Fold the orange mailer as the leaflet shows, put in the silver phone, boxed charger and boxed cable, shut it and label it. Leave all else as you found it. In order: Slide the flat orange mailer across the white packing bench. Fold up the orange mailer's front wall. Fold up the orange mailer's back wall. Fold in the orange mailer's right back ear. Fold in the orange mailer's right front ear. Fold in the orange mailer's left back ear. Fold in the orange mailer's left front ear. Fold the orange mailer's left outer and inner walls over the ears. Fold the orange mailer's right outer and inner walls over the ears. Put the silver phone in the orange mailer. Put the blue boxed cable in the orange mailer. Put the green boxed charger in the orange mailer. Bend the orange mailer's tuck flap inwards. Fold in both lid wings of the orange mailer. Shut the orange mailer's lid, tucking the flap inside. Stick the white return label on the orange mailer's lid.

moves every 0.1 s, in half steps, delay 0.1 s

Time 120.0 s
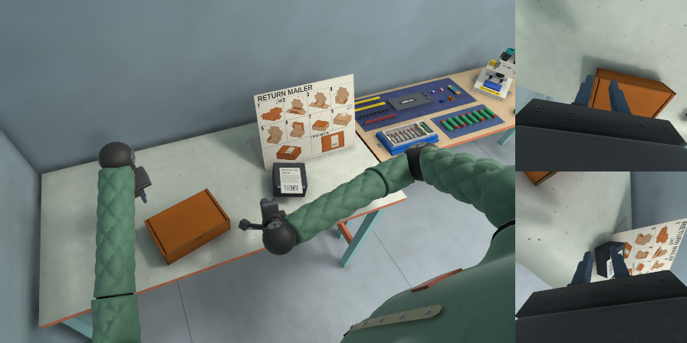C552 R522725389488552584486415551032e640680401 L418719382500600500581500558030e443697262

R579524536530516510500e546500492
R576524535531516508500
R559520526525512507500e539514479
R543514518517508505500e534522472
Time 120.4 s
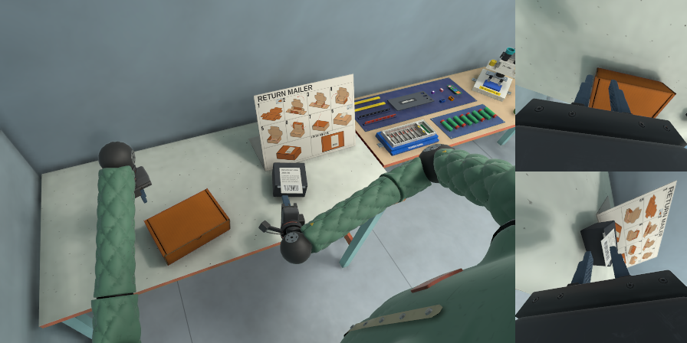C552 R539731396495532595497405532032e651681398 L418719382500600500581500558030e443697262

R523506508510506503500e520518479
hold
hold
hold
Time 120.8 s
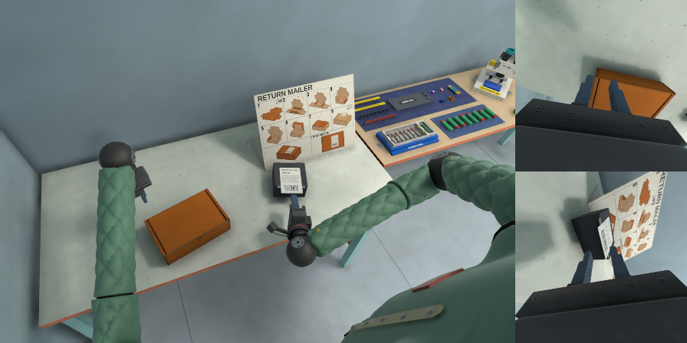C552 R543732398498526597500403526032e654684395 L418719382500600500581500558030e443697262

hold
hold
R499496496
hold
hold
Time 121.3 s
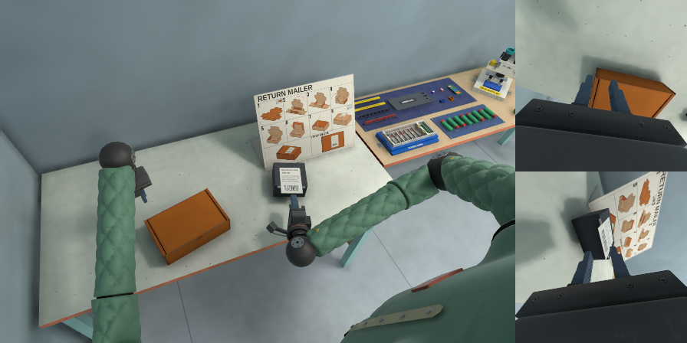C552 R542732398498526597499403526032e654684395 L418719382500600500581500558030e443697263

hold
R500502516e510506492
R501504535500498500500e521510485
R501506542e519504493
R500504539e507494504
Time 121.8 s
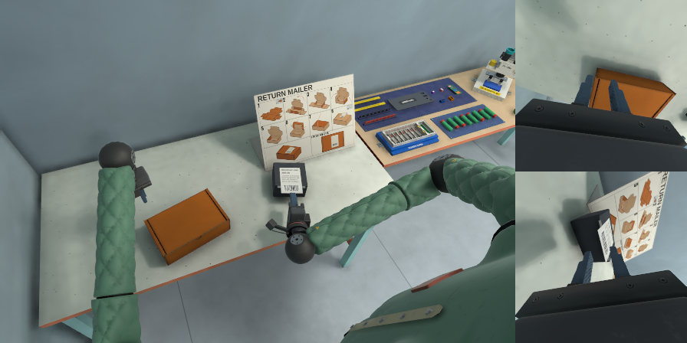C552 R542733403497526596499403526032e657685393 L418719382500600500581500558030e443697262

R499502533
R501500521 L501498498
R502500509
hold
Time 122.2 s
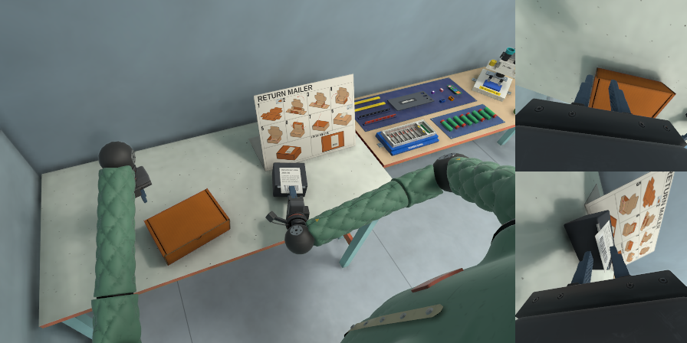C552 R542734409497526597499403526032e658683394 L418719382500600500581500558030e443697262

R501496498
R499496498500500500468
hold
hold
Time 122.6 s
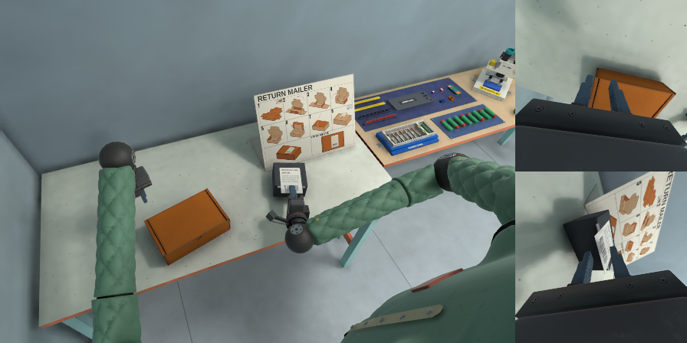C552 R542734409497526596499403526032e658683394 L418719382500600500581500558030e443697262

hold
R501496498
R502488494
R501474488
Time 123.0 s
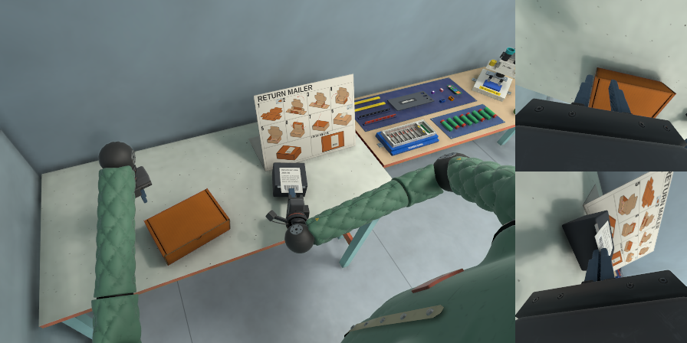C552 R542733409497525597499403525002e658683394 L418719382500600500581500558030e443697263

R502466484
R501456480
R499430479500498500500e496482515
R492408477500496500500e498490508
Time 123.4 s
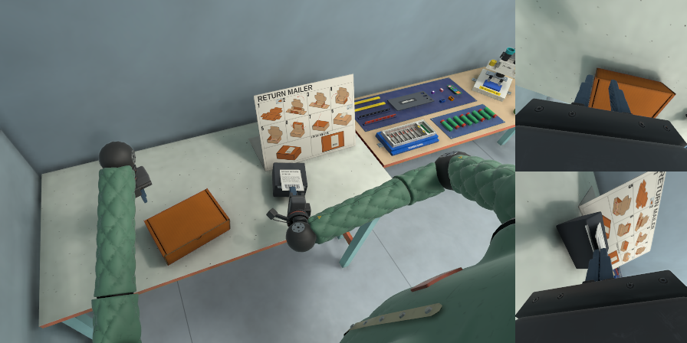C552 R542727407497526596499403526000e659682395 L418719382500600500581500558030e443697262

R466412472500490500500e488506497
R440430467502484501500
R417456463502480501500
R405482462500478500500
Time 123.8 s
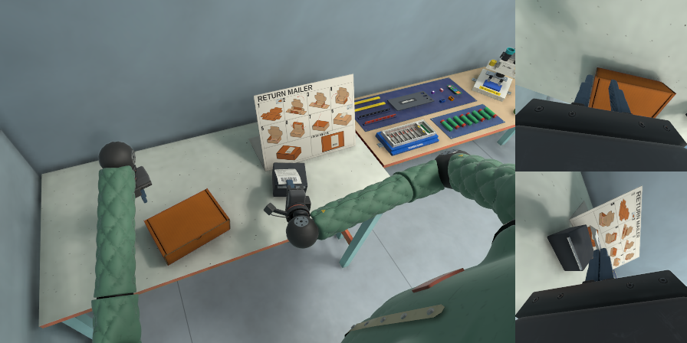C552 R535710402490526596497403526000e656682396 L418719382500600500581500558030e443697262

R397496458500478500500e418518503
R397504458502480501500e417516502
R399508458502480501500e419516499
R401510459500478500500e424512496
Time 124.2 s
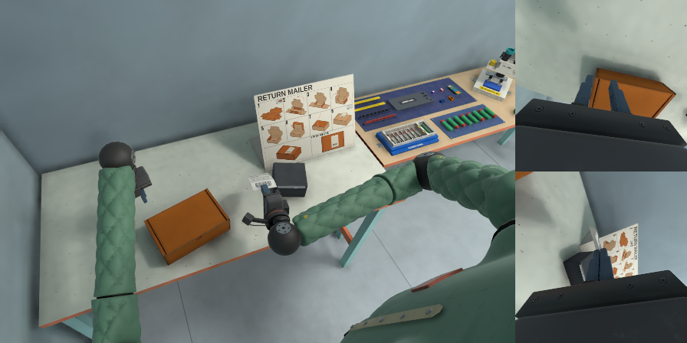C552 R513709393475526593493403525000e640686396 L418719382500600500581500558030e443697262

R401512459500478500500e425510494
R403512459499478502500e425510492
R401514459499478502500e425508492
R403516461500478500500e428504491
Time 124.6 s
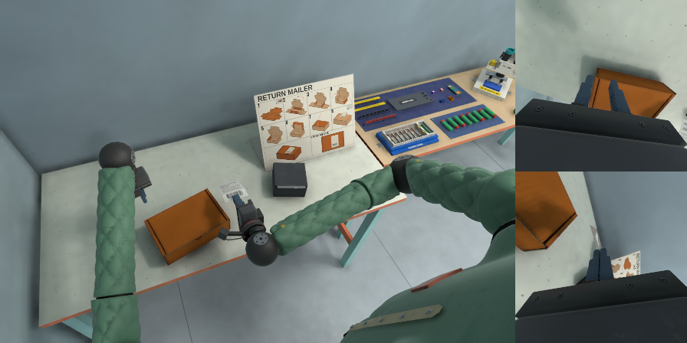C552 R491711385461525589490403523000e624688394 L418719382500600500581500558030e443697262

R401518461500478500500e426502488
R407518462498480499500e431502488
R426518468498484499500e445502489
R452514479500488500500
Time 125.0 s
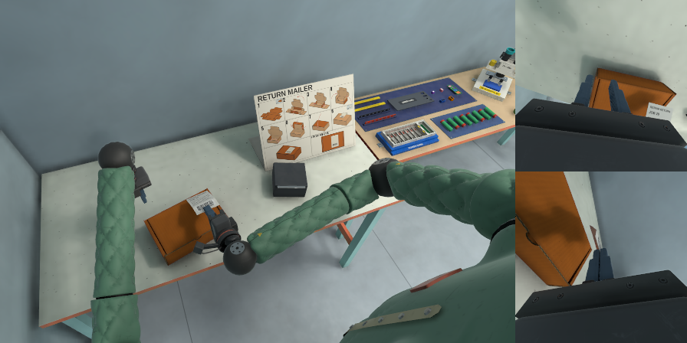C552 R470716377448525582486403522000e608690392 L418719382500600500581500558030e443697262

R478508490500492500500
hold
hold
hold
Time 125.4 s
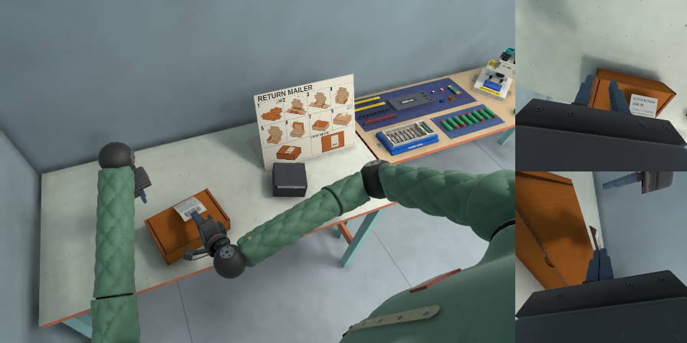C552 R463718374444526578485403521000e604690391 L418719382500600500581500558030e443697262

hold
hold
hold
R504498501
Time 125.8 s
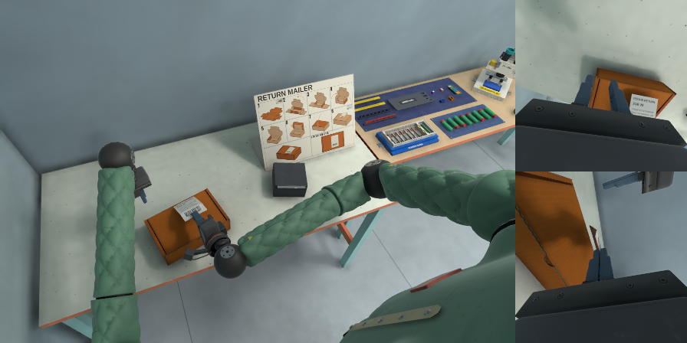C552 R463718374443526578485403521000e604690391 L418719382500600500581500558030e443697262

hold
hold
hold
R502508499 L541502509
R502520499 L582510520
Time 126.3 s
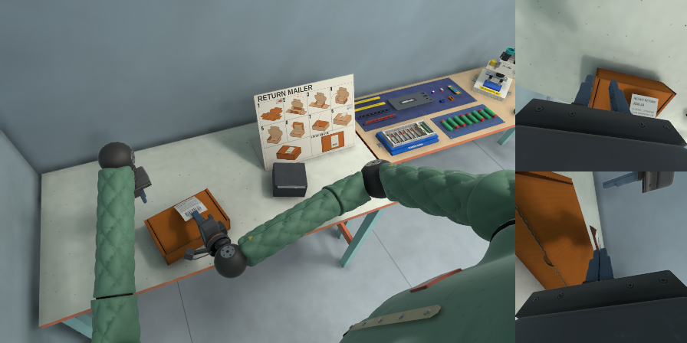C552 R463718374444526578485403521000e604690391 L418719382500600500581500558030e443697262

R507526498 L602512528
R507524496 L599510526
R508524492 L599512525
R507524489e496506493 L596520522
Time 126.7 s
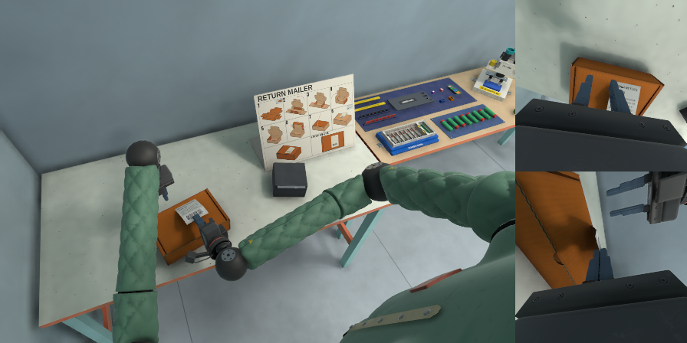C552 R464724374444526578485403521000e605692389 L436722387500600500581500558030e451702266

R506524491e496506493 L576536510
R506522493e496506493 L549550497
R506514493 L525552492
L509542496
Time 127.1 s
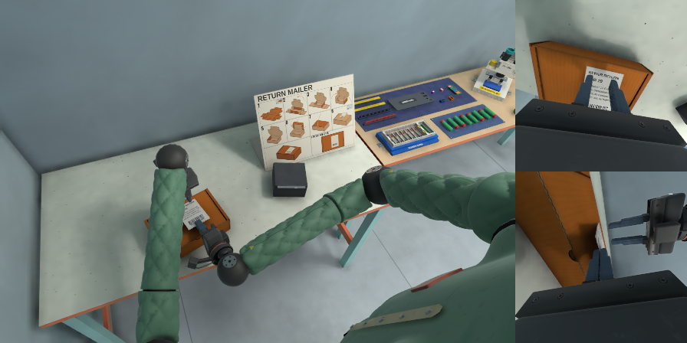C552 R465730372444526578485403521000e605694387 L453731389500600500581500558030e460708266

L500520500
R500498500500502500514 L502506499
hold
R502498499
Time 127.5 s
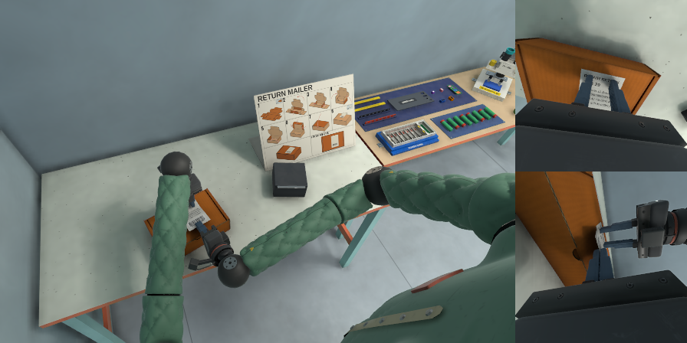C552 R465730372444526579485403521000e605694387 L453735389500600500581500558030e461708266

hold
R505496497
R511492489
R522490473
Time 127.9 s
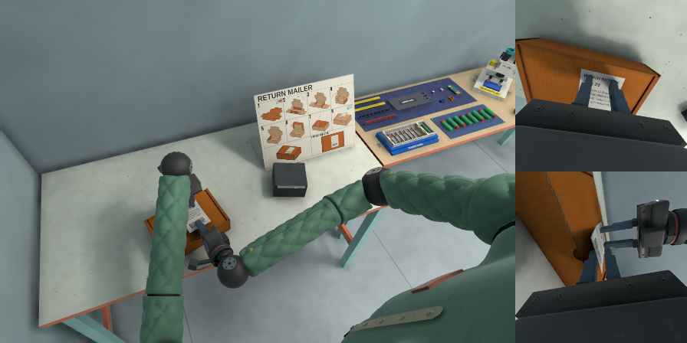C552 R465730372444526579485403521014e605694387 L453735389500600500581500558030e461708266

R534484457
R547478448498500499540e521506497
R567470475491500494540e543492516
R583464506483500487540e570478533 L502502499
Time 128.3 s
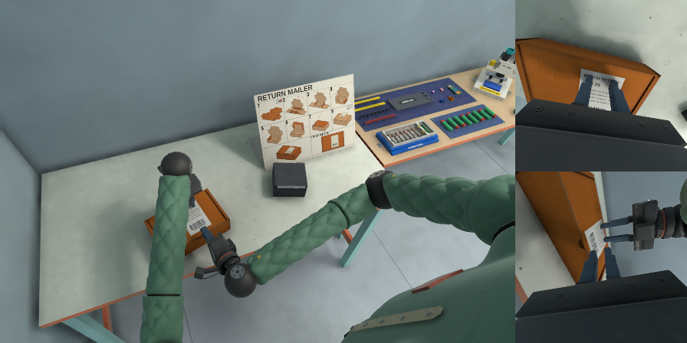C552 R472727364444527579485404522014e608696386 L453735389500600500581500558030e461708266

R593460523479500486540e582470541 L503492497
R593458523479500486540e583466539 L508482492
R594458521479500484540e583462537 L517484476
R588458520479500484530e578460533 L524494463
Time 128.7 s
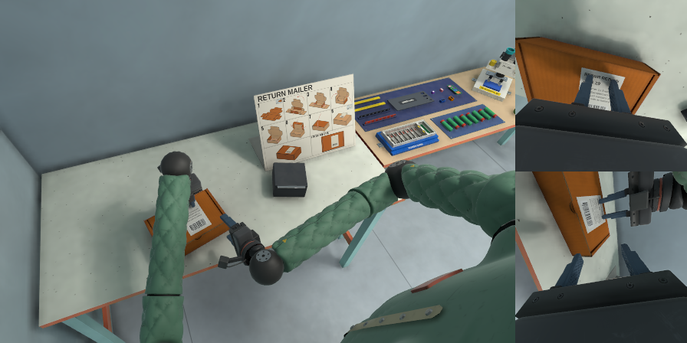C552 R493719367448545572474411537090e630688395 L454733388500600500581500558030e461709264

R571468515483500487500e562466525 L518510472
R547478511489502493500e541474517 L507516489
R523488506495502497500e520486510 L501514496
L501502498
